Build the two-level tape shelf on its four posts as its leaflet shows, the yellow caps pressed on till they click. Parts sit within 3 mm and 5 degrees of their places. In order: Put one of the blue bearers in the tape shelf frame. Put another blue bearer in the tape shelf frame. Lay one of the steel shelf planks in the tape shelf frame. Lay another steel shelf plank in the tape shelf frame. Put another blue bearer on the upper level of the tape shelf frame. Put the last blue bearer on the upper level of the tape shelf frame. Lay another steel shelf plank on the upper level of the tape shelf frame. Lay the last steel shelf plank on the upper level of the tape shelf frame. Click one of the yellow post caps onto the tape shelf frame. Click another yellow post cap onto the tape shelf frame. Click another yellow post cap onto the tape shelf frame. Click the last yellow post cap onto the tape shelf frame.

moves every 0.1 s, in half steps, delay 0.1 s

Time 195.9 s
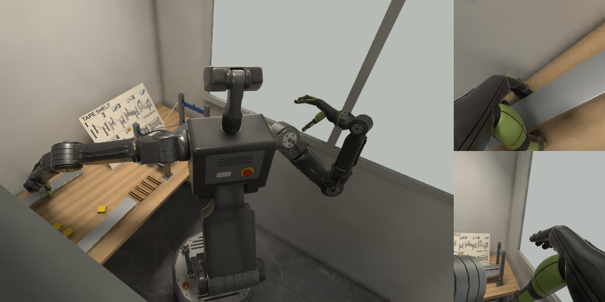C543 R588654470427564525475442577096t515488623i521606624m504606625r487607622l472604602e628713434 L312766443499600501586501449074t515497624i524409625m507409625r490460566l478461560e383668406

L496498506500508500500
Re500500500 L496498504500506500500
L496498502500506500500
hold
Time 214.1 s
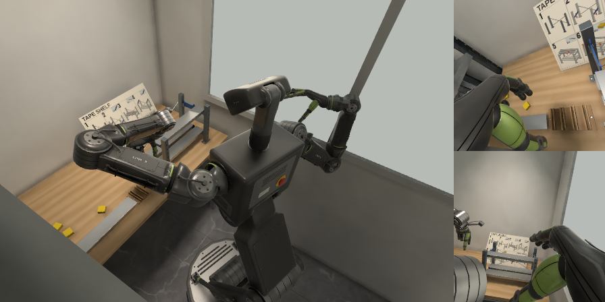C543 R581654481424564488442442557096t515488623i521606624m504606625r487607622l472604602e634713467 L429705451500600500599500487073t515497624i524409626m506409626r490460566l478461559e417638383

L449568432500514500500e495552403
L449570434502514500500e504568400
L447568434502514500500e514576397
L447566432500514500500e524566399
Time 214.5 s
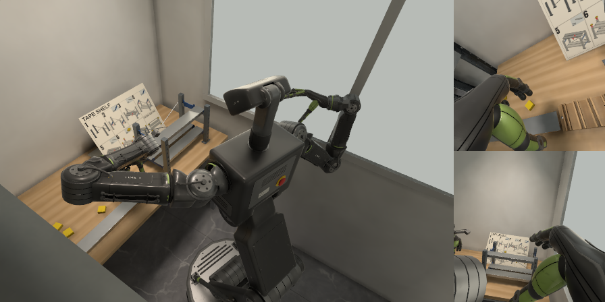C543 R582654481424564488442442557096t515488623i521606624m504606625r487607622l472604602e634713467 L417720437500600500597500476073t515497624i524409626m506409626r490460566l478461559e416650361

L445568432500514502500
L447568434500514502500
L449566430500514500500
L449562428502514500500
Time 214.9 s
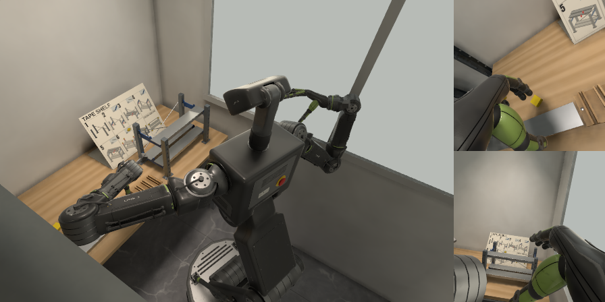C543 R581654481424564488442442557096t515488623i521606624m504606625r487607622l472604602e634713467 L405736422500600500594500465073t515497624i524409626m506409626r490460566l478461559e422662341

L449560426502514500500
L452556424500514500500
L457556433500512500500
L468554447500510500500
